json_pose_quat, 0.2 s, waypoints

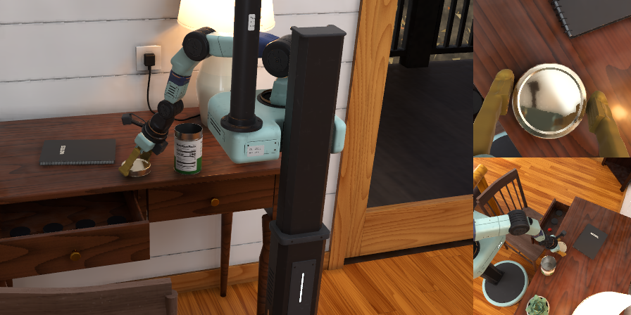R 368 292 161, 37 36 -86, 69 -72 0, 84. Camera -1291 583 991, 85 -30 -43, -31 -95 5
{"arm": {"position": [0.368, 0.292, 0.161], "rotation": [0.100, -0.895, -0.359, -0.247], "gripper": 0.084}}

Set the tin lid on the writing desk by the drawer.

{"arm": {"position": [0.368, 0.292, 0.153], "rotation": [0.099, -0.896, -0.355, -0.247], "gripper": 0.100}}
